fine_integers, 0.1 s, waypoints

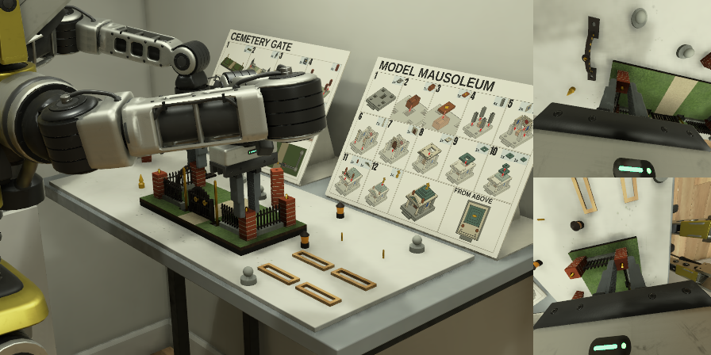R 370 -173 81, 1 -1 -100, -100 -1 -1, 21. L 458 108 81, 0 0 -100, 0 -100 0, 21. Base. Camera -445 -1271 618, 58 74 -33, 78 -63 -3
36961,-17262,8124,22350,-22052,147,2076,45842,10784,8071,31394,23,57,2076,0,0,0

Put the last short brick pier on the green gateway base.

36985,-17256,8178,22440,-21998,-6,3176,45842,10785,7971,31394,24,68,3176,-72,6,-5
